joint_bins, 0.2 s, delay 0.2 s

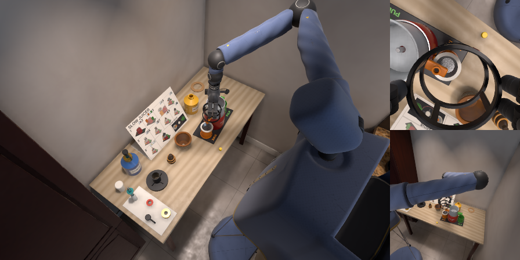R joints 107 47 -121 119 -68 2 28, 650 -274 326, -1 2 -100, -65 76 2, 108, tips 0 -68 177, 15 63 178, -15 63 178. Torso joints 899. Base. Camera 103 435 1418, 39 -40 -83, -72 -69 0

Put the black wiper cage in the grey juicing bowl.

131 134 124 115 127 133 109 156 128 128 128 128 128 128 128 128 128 128 128 128 128
